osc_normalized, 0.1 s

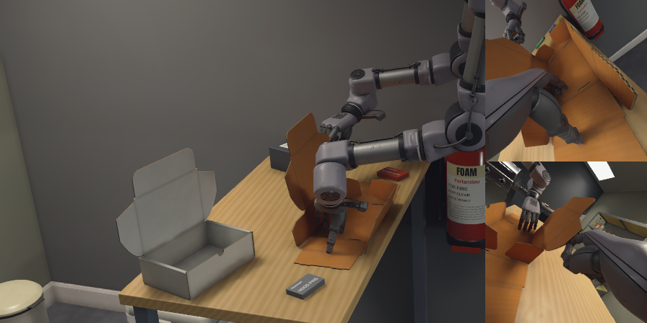R 442 -236 953, 24 41 -88, 45 76 47, 0, tips 33 78 95, 26 110 121, 5 40 64, -11 37 59, -27 36 55. L 404 119 866, 19 -3 -98, 5 100 -2, 91, tips 14 6 124, 25 -101 125, 5 -99 125, -16 -100 122, -38 -96 106. Base. Camera 166 1709 1665, 26 -91 -34, -97 -23 -11

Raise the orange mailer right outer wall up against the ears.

[-0.065, 0.011, 0.013, 0.000, 0.000, 0.000, 1.00, 0.000, 0.000, 0.000, 0.000, 0.000, 0.000, 0.000, 0.000, 0.000, 0.000, 0.000, 0.000, 0.000, 0.000, 0.000, 0.000, 0.000, 0.000, 0.000, 0.000, 0.000, -0.58, 0.000, 0.000, 0.000, 0.000, 0.000, 0.000, 0.000, 0.000, 0.000, 0.000, 0.000, 0.000, 0.000, 0.000, 0.000, 0.000, 0.000, 0.000]
